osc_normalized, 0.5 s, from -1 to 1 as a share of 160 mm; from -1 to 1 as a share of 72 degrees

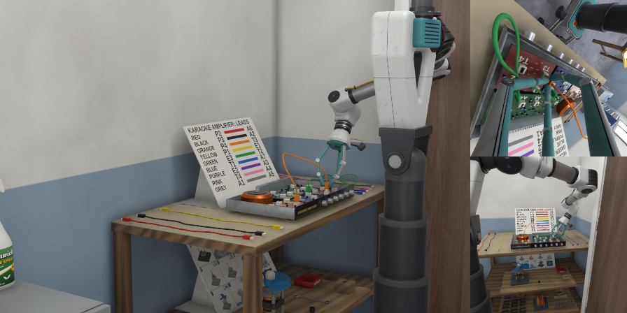R 444 -470 901, -2 56 -83, -2 83 56, 6, tips 0 -6 196, 10 2 199, -11 4 199. Base. Camera -606 1649 1345, 55 -82 -15, -83 -56 0

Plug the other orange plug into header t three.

[0.001, -0.015, -0.036, 0.001, 0.004, -0.025, 0.70, 0.000, 0.086, -0.038, -0.111, -0.063, -0.068, 0.105, -0.067, -0.068, 0.000, 0.000, 0.000]
